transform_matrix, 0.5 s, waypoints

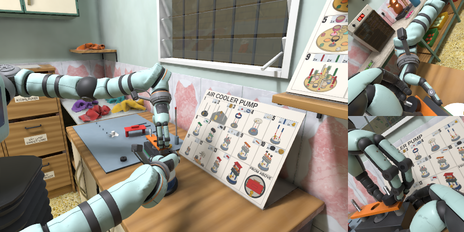R 583 -97 131, -19 95 -26, 98 20 0, 40, tips 12 15 104, 18 67 106, 2 68 106. L 584 -102 179, 0 0 -100, -3 100 0, 32, tips 14 -17 104, 17 -61 105, 3 -61 105. Base. Camera 493 -707 464, 20 93 -32, 98 -21 -1
right matrix: -0.051 0.980 -0.193 0.583 0.257 0.200 0.946 -0.097 0.965 -0.001 -0.262 0.131; gripper: 0.040; thumb: 0.012 0.015 0.104; index: 0.018 0.067 0.106; middle: 0.002 0.068 0.106
left matrix: -0.999 -0.033 -0.003 0.584 -0.033 0.999 -0.004 -0.102 0.003 -0.004 -1.000 0.179; gripper: 0.032; thumb: 0.014 -0.017 0.104; index: 0.017 -0.061 0.105; middle: 0.003 -0.061 0.105
base: 0.000 0.000 0.000

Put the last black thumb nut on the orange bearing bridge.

right matrix: -0.051 0.980 -0.193 0.582 0.258 0.199 0.945 -0.096 0.965 -0.001 -0.263 0.131; gripper: 0.025; thumb: 0.016 0.052 0.090; index: 0.017 0.040 0.098; middle: 0.003 0.053 0.103
left matrix: -1.000 -0.029 0.000 0.577 -0.029 1.000 0.000 -0.090 0.000 0.000 -1.000 0.229; thumb: 0.013 -0.017 0.104; index: 0.018 -0.061 0.105; middle: 0.003 -0.061 0.106
base: 0.000 0.000 0.001
